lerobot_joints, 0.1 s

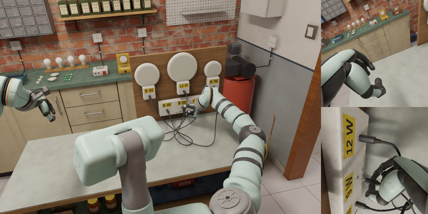R joints 95 65 -62 57 -91 74 -64, 763 -284 73, 63 74 -23, -5 -26 -96, 2, tips 13 27 91, 17 46 93, 5 38 53. L joints 128 91 -66 105 -111 100 -144, 527 241 279, 8 -37 -93, -98 -21 0, 13, tips 14 -22 90, 14 -57 91, 5 -36 62. Torso joints 121. Base. Camera -199 -10 677, 86 -14 -50, -20 -98 -6
{"right_j1.pos": 94.8, "right_j2.pos": 64.7, "right_j3.pos": -62.3, "right_j4.pos": 57.2, "right_j5.pos": -91.1, "right_j6.pos": 74.0, "right_j7.pos": -64.3, "right_grip.pos": 2, "right_thumb_x.pos": 13.5, "right_thumb_y.pos": 27.2, "right_thumb_z.pos": 90.7, "right_index_x.pos": 16.6, "right_index_y.pos": 45.7, "right_index_z.pos": 92.9, "right_middle_x.pos": 5.4, "right_middle_y.pos": 37.9, "right_middle_z.pos": 52.5, "left_j1.pos": 128.2, "left_j2.pos": 90.9, "left_j3.pos": -65.7, "left_j4.pos": 104.5, "left_j5.pos": -111.3, "left_j6.pos": 100.3, "left_j7.pos": -143.7, "left_grip.pos": 16, "left_thumb_x.pos": 14.1, "left_thumb_y.pos": -21.5, "left_thumb_z.pos": 90.2, "left_index_x.pos": 14.3, "left_index_y.pos": -57.4, "left_index_z.pos": 91.5, "left_middle_x.pos": 4.8, "left_middle_y.pos": -36.3, "left_middle_z.pos": 62.1, "t1.pos": 120.5, "forward.pos": 0.0, "left.pos": 0.0, "turn_left.pos": 0.0}

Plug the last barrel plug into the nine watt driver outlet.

{"right_j1.pos": 96.0, "right_j2.pos": 63.1, "right_j3.pos": -63.0, "right_j4.pos": 54.1, "right_j5.pos": -91.4, "right_j6.pos": 75.3, "right_j7.pos": -64.7, "right_grip.pos": 0, "right_thumb_x.pos": 16.5, "right_thumb_y.pos": 42.2, "right_thumb_z.pos": 83.7, "right_index_x.pos": 18.6, "right_index_y.pos": 31.7, "right_index_z.pos": 82.9, "right_middle_x.pos": 5.4, "right_middle_y.pos": 37.9, "right_middle_z.pos": 52.5, "left_j1.pos": 128.3, "left_j2.pos": 90.9, "left_j3.pos": -65.7, "left_j4.pos": 104.6, "left_j5.pos": -111.3, "left_j6.pos": 100.3, "left_j7.pos": -143.7, "left_grip.pos": 16, "left_thumb_x.pos": 14.0, "left_thumb_y.pos": -21.7, "left_thumb_z.pos": 90.2, "left_index_x.pos": 14.5, "left_index_y.pos": -58.0, "left_index_z.pos": 91.3, "left_middle_x.pos": 4.7, "left_middle_y.pos": -36.4, "left_middle_z.pos": 62.3, "t1.pos": 120.5, "forward.pos": 0.0, "left.pos": 0.0, "turn_left.pos": 0.0}
